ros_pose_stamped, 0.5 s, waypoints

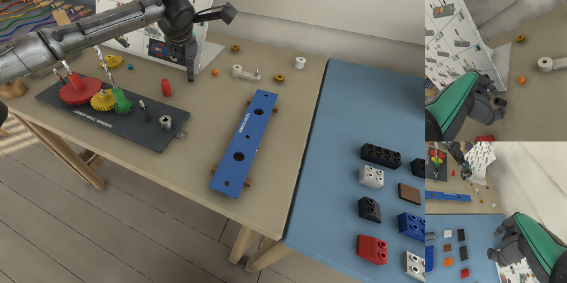R 414 -456 304, -4 9 -100, 90 43 0, 16, tips 15 25 124, 15 69 126, 7 44 74, -10 41 66, -21 39 59. L 718 61 36, 0 0 -100, -100 -7 0, 18, tips 15 -24 124, 16 -70 126, 6 -43 75, -10 -40 66, -21 -39 59. Base. Head 0 34. Camera 219 0 355, 61 0 -79, 0 -100 0
right_pose: {position: {x: 0.4136, y: -0.4557, z: 0.3044}, orientation: {x: -0.533, y: -0.845, z: -0.027, w: 0.039}}
right_gripper: {position: 0.0163}
right_thumb: {thumb_x: 0.0152, thumb_y: 0.0250, thumb_z: 0.1240}
right_index: {index_x: 0.0152, index_y: 0.0691, index_z: 0.1256}
right_middle: {middle_x: 0.0065, middle_y: 0.0436, middle_z: 0.0743}
right_ring: {ring_x: -0.0097, ring_y: 0.0405, ring_z: 0.0656}
right_little: {little_x: -0.0210, little_y: 0.0393, little_z: 0.0594}
left_pose: {position: {x: 0.7179, y: 0.0614, z: 0.0356}, orientation: {x: 0.732, y: -0.681, z: 0.000, w: 0.002}}
left_gripper: {position: 0.0177}
left_thumb: {thumb_x: 0.0151, thumb_y: -0.0239, thumb_z: 0.1240}
left_index: {index_x: 0.0156, index_y: -0.0699, index_z: 0.1258}
left_middle: {middle_x: 0.0064, middle_y: -0.0432, middle_z: 0.0745}
left_ring: {ring_x: -0.0099, ring_y: -0.0403, ring_z: 0.0663}
left_little: {little_x: -0.0210, little_y: -0.0395, little_z: 0.0594}
base: {forward: 0.0000, left: 0.0000, turn_left: 0.000}
head: {pan: 0.001, tilt: 0.601}

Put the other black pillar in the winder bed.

right_pose: {position: {x: 0.4137, y: -0.4552, z: 0.3052}, orientation: {x: -0.533, y: -0.845, z: -0.027, w: 0.039}}
right_gripper: {position: 0.0156}
right_thumb: {thumb_x: 0.0153, thumb_y: 0.0251, thumb_z: 0.1240}
right_index: {index_x: 0.0147, index_y: 0.0680, index_z: 0.1255}
right_middle: {middle_x: 0.0064, middle_y: 0.0433, middle_z: 0.0729}
right_ring: {ring_x: -0.0098, ring_y: 0.0409, ring_z: 0.0638}
right_little: {little_x: -0.0216, little_y: 0.0394, little_z: 0.0588}
left_pose: {position: {x: 0.7182, y: 0.0604, z: 0.0349}, orientation: {x: 0.730, y: -0.683, z: 0.002, w: 0.001}}
left_gripper: {position: 0.0081}
left_thumb: {thumb_x: 0.0152, thumb_y: -0.0305, thumb_z: 0.1241}
left_index: {index_x: 0.0157, index_y: -0.0617, index_z: 0.1251}
left_middle: {middle_x: 0.0063, middle_y: -0.0435, middle_z: 0.0747}
left_ring: {ring_x: -0.0102, ring_y: -0.0398, ring_z: 0.0660}
left_little: {little_x: -0.0207, little_y: -0.0395, little_z: 0.0593}
base: {forward: 0.0001, left: -0.0001, turn_left: 0.000}
